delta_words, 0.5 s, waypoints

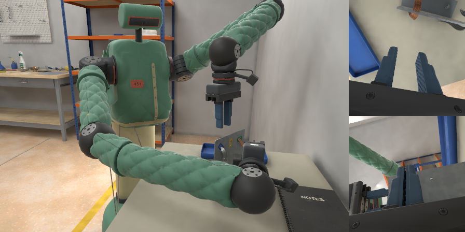R 217 274 612, 30 0 95, 0 100 0, 1. L 150 223 691, 5 100 -5, -74 0 -68, 28. Camera 409, 0 28 96, 100 0 0

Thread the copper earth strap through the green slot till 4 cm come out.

R right 3 down 7 near 2 tipaway 0 close 1 L right 0 tipaway 0
